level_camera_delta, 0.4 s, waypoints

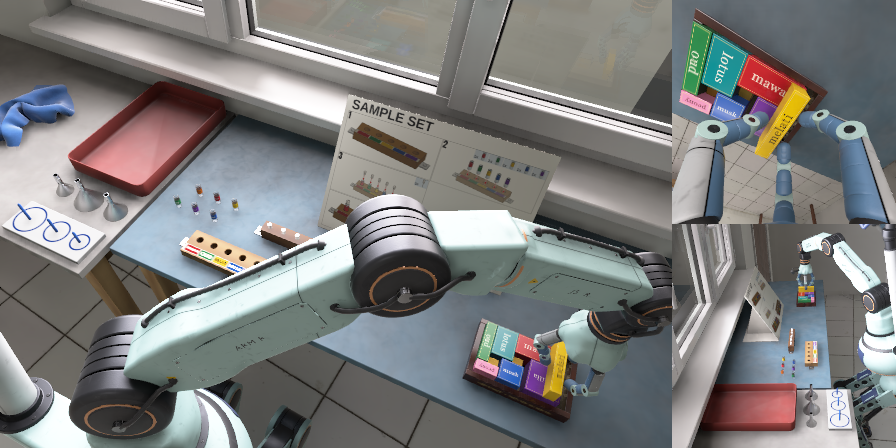R 404 752 297, 0 100 0, 91 0 -42, 41, tips 0 -29 146, 24 14 147, -24 14 146. Base. Camera 830, 2 78 62, 100 -2 0

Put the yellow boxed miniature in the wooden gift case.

R500502498500500500492t500504500i496498500m504498500
